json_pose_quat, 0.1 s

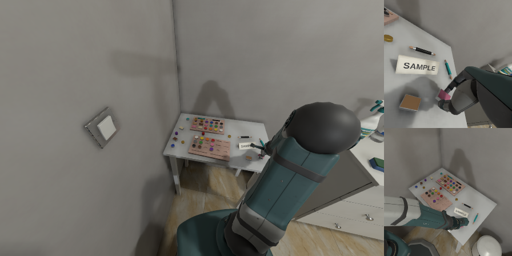R 406 -327 35, 4 3 -100, 65 -76 0, 9, tips 15 29 124, 15 63 125, 7 43 67. Base. Camera 22 160 687, 72 -11 -68, -15 -99 0
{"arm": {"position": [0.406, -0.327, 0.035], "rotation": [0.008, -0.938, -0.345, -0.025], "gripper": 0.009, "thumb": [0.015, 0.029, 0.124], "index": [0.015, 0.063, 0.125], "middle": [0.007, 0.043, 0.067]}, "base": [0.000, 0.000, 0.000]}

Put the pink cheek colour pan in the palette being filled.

{"arm": {"position": [0.424, -0.306, 0.055], "rotation": [0.009, -0.928, -0.372, -0.025], "gripper": 0.000, "thumb": [0.016, 0.039, 0.121], "index": [0.017, 0.054, 0.122], "middle": [0.007, 0.043, 0.065]}}
